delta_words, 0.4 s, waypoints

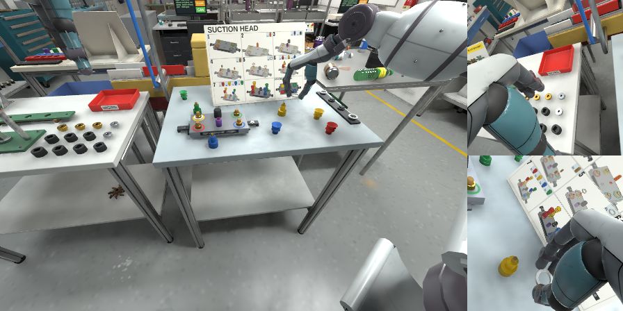R 240 296 642, 1 100 1, -76 0 65, 24, tips 22 33 153, 33 77 155, 9 79 155. L -333 110 410, 0 100 0, 62 0 -78, 119, tips 22 14 152, 30 -130 154, 6 -130 154. Base. Camera 375, 0 71 71, 100 0 0

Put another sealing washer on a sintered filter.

R left 147 up 10 near 54 ccw 4 close 15t501506499i500497499m500498499 L right 0 tipaway 0
